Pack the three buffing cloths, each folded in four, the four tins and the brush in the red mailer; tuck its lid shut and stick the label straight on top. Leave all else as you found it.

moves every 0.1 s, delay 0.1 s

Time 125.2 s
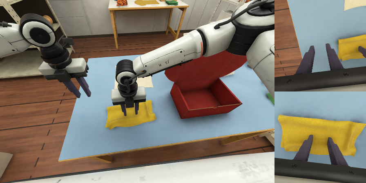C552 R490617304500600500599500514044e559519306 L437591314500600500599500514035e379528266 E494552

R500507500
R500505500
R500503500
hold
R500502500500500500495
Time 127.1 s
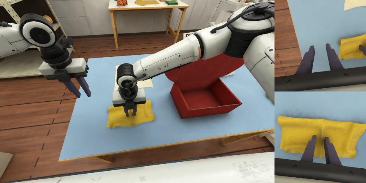C552 R490619305500600500599500514025e558520306 L437591314500600500599500514035e379528266 E494552

R500502500499500500494
hold
R500502500500500500500
hold
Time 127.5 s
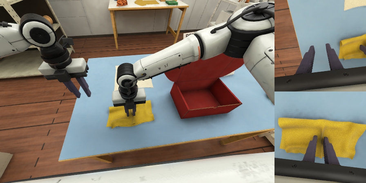C552 R490619305500600500599500514019e558521306 L437591314500600500599500514035e379528266 E494552

R500502500500500500495
hold
hold
hold
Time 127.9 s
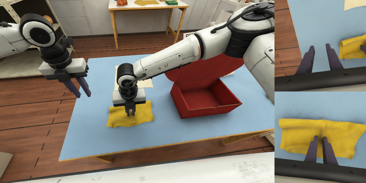C552 R490619305500600500599500514014e558521306 L437591314500600500599500514035e379528266 E494552

R500502500500500500493
R500502500500500500493
R500502500500500500495
hold
hold
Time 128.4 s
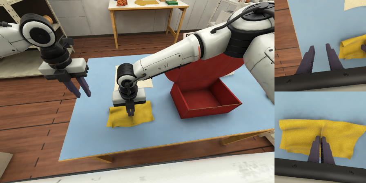C552 R490619305500600500599500514006e558521306 L437591314500600500599500514035e379528266 E494552

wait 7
R500502499500500500510
R500501499500500500518
hold
hold
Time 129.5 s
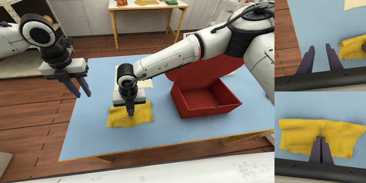C552 R490619305500600500599500514002e558520306 L437591314500600500599500514035e379528266 E494552

hold
R500501500500500500510
hold
R501501500500500500510
